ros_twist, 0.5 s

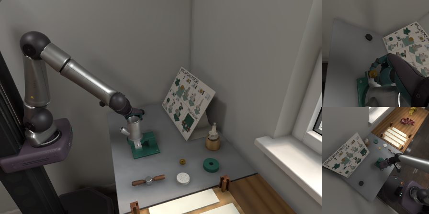R 471 -14 101, 0 0 -100, 60 80 0, 1, tips 0 36 124, 29 58 125, 6 45 69, -9 41 63, -22 40 57. Base. Camera 403 -882 700, 22 84 -50, 96 -28 -5

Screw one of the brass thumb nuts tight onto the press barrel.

twist: {linear: {x: 0.000, y: 0.000, z: 0.000}, angular: {x: 0.00, y: 0.00, z: 0.00}}
gripper: {position: 0.000}
thumb: {thumb_x: 0.008, thumb_y: -0.004, thumb_z: 0.001}
index: {index_x: 0.000, index_y: 0.000, index_z: 0.000}
middle: {middle_x: 0.000, middle_y: 0.000, middle_z: 0.000}
ring: {ring_x: 0.000, ring_y: 0.000, ring_z: 0.000}
little: {little_x: 0.000, little_y: 0.000, little_z: 0.000}
cmd_vel: {linear: {x: 0.000, y: 0.000}, angular: {z: 0.000}}
